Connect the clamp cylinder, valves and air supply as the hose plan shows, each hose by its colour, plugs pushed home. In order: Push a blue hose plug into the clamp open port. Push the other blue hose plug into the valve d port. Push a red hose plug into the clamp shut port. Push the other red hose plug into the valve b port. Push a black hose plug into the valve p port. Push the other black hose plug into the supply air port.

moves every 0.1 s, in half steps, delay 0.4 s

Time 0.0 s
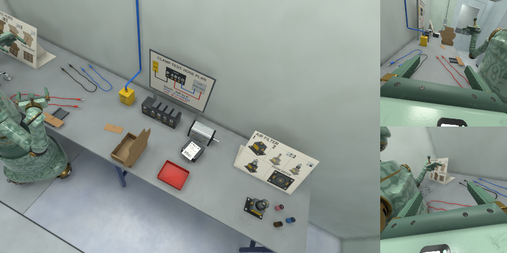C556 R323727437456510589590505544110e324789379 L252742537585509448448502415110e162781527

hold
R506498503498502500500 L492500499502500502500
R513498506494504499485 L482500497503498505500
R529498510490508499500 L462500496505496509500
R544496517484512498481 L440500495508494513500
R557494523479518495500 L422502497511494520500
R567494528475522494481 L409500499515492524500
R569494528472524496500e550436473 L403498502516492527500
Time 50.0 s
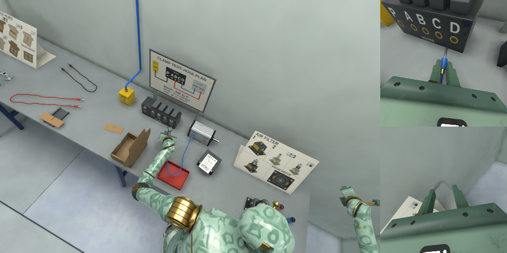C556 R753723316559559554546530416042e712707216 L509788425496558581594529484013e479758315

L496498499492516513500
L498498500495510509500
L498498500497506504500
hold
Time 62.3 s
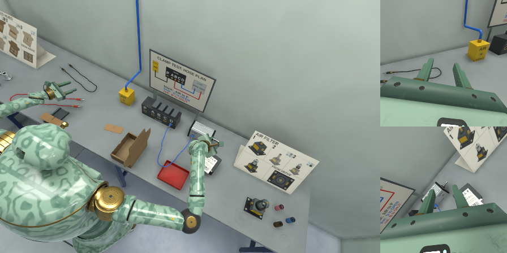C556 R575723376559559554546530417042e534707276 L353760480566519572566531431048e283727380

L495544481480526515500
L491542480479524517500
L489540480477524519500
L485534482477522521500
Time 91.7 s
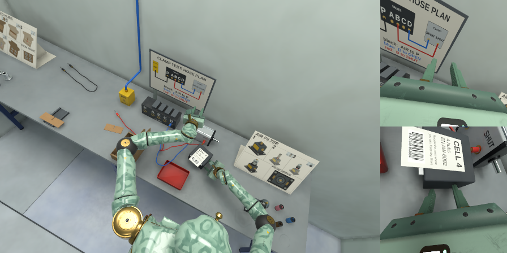C556 R580792373476573564551454572042e629736278 L551711422534517593593480470034e462706351

hold
R481498507
hold
hold
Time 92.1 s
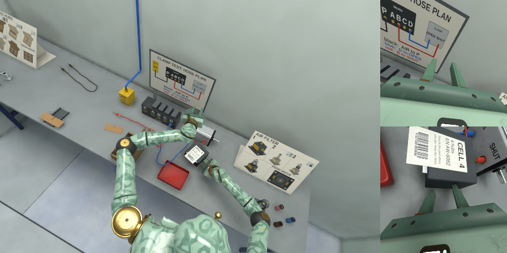C556 R573792375475573564550453573042e624737281 L550711423534517593593480470034e462706351

hold
hold
hold
hold
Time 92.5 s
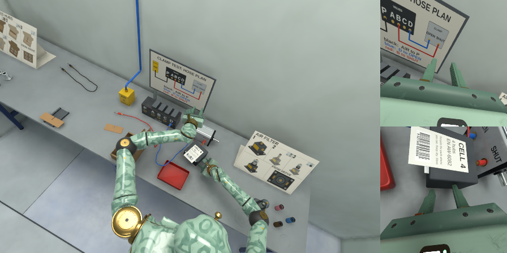C556 R572792376475573564550453573042e624737281 L550711422534517593593480470034e462706351

hold
R496492499
R507484491502496502500
R529476480499500506500
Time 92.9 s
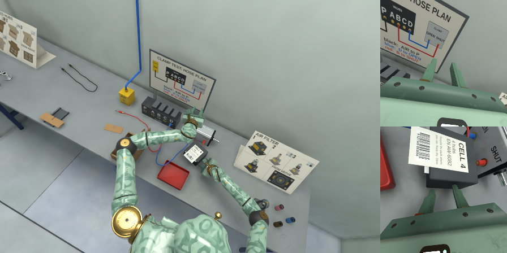C556 R572792376475573564550453573042e624737281 L550711422534517593593480470034e462706351

R550466465497504510500
R565456455491506517500
R570450450489508523500
R570446448488510527500
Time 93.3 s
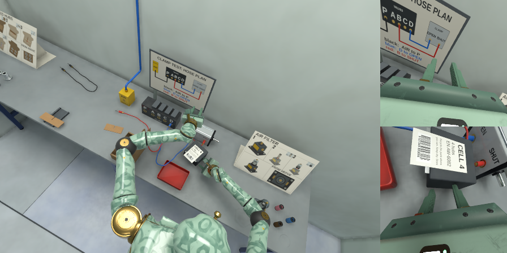C556 R574789374473572564550454573042e628736279 L549711423534517593593480470034e462706351

R570444448488512529500
R570440450488510529500
R570438450490510527500
R568438451490508525500
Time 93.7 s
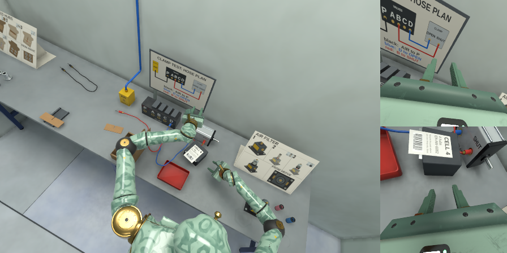C556 R588779364467572561561467572042e642731268 L550711423534517593593480470034e462706351

R568438451493506523500
R570438454497504522500
R571438454497504518500
R573438454500502514500
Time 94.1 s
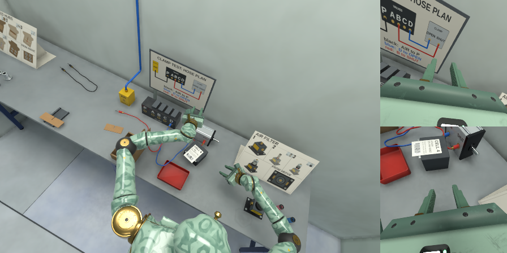C556 R603767354458569558571485569042e653726254 L550711423534517592593480470034e462706351

R571438456501500510500
R565446459501500506500
R556452464
R540464474
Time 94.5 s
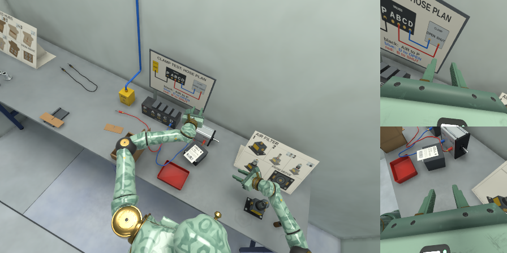C556 R617754344451564559574495567042e659722241 L550711423534517592593480470034e462706351

R527476484
R511488492
R505496497
hold
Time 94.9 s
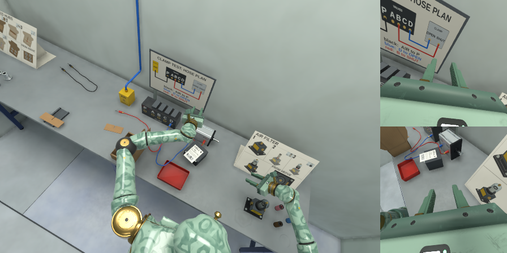C556 R629744337449562559574497567042e661717232 L550711423534517593593480470034e462706351

hold
hold
hold
B500502499
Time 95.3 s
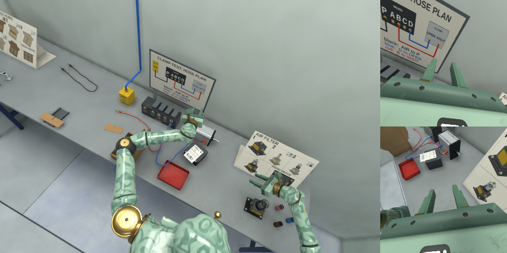C556 R631743336449562559574497567042e662717231 L550711423534517593593480470034e462706351

B501508498
B501517496
B501527493
B502536491
B503543489
B504549487
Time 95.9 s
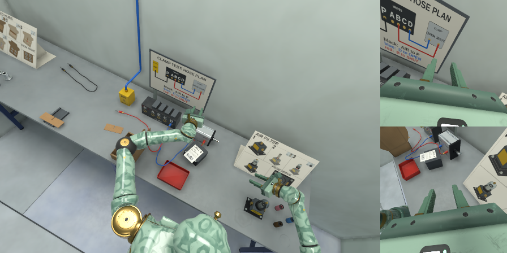C556 R630743336449562559574497567042e659717232 L549711423534517592593480469034e460706353

B504555485
B505561483
B505564483
B505565483
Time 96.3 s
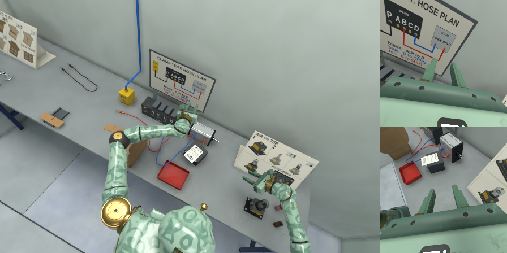C556 R618743341451562561576497565042e643717237 L540711431537517591592480467034e448706364

B504565483
B504565483
B505562484
B505558485
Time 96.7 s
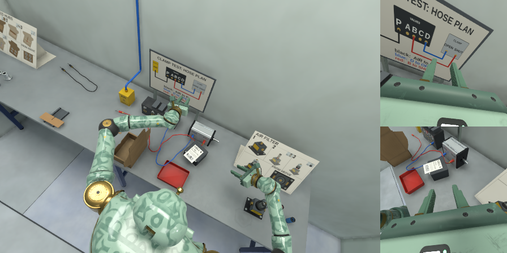C556 R601743350454562563579497561042e621717244 L527711443541517590591480463034e432706381

B504552486
B503546488
B502539490
B502530492
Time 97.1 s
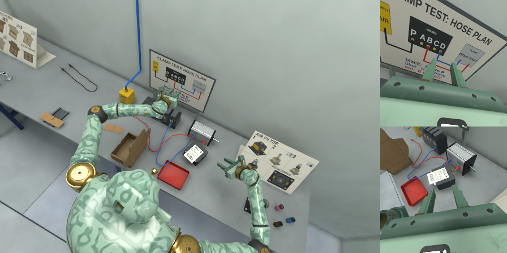C556 R583742360457562565582497557042e599717253 L514711456545517587589480458034e417706398

B501521494
B501511497
hold
hold
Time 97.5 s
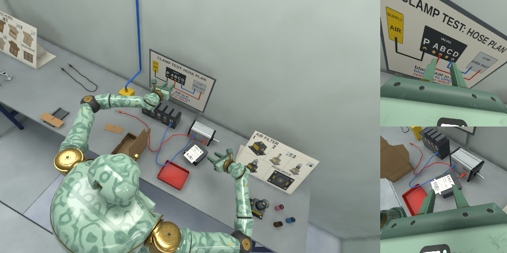C556 R572743367459562567584497554042e585717259 L506711465548517586587480455034e407706409

hold
hold
hold
hold
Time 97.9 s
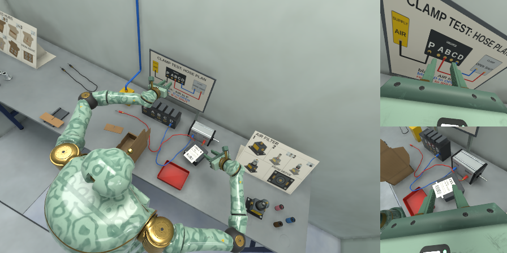C556 R570743368460562567584497553042e582717260 L505711467549517585587480454034e406706412

hold
L492506499498496502500
L482514501496490501500
L467528501492482503500
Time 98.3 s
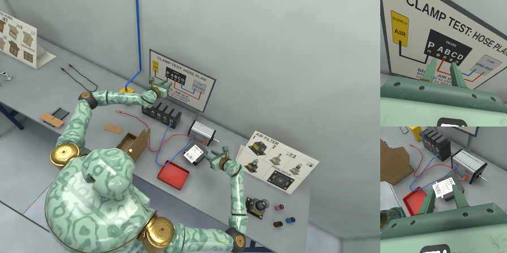C556 R570743368460562567584497553042e582717260 L504711467549517585587480455034e406706412

L455540503489476504500
L443550502485470506500
L437554501483466508503
L435556501483464506500
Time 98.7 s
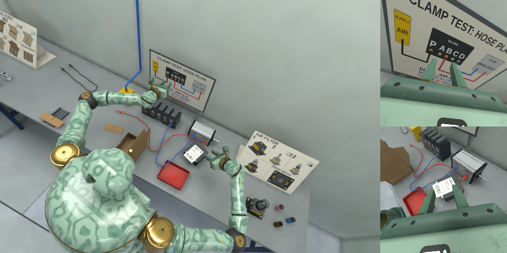C556 R570743368460562567584497553042e582717260 L502713468545520587589480459034e406707411

L436556499483464506500
L434556496481464505500
L434556496481464503503
L434556494482464501500
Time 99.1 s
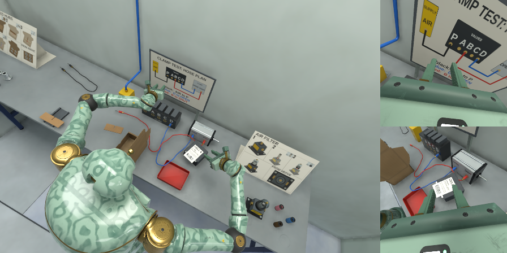C556 R570743368460562567584497553042e582717260 L490724468524531592596480481037e405711411

L434556492482464501500e500516498
L434554492482462501500
L432556492482462499503
L434556492480464499500
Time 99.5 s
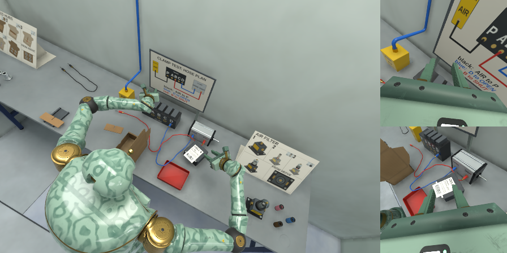C556 R570743368460562567584497553042e582717260 L477736468500543590598482508040e405716411

L434556492480464499500
L436556493480464497500
L436558493482464497500
L436558493482466499500
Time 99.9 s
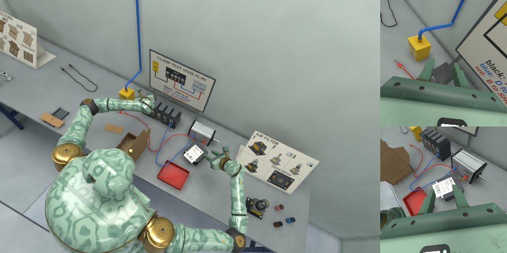C556 R570743368460562567584497553042e582717260 L464747466478555581592484535043e404720410

L439560491482466499500
L445556492482464497500
L449554490482464495500
L451552489485464492500
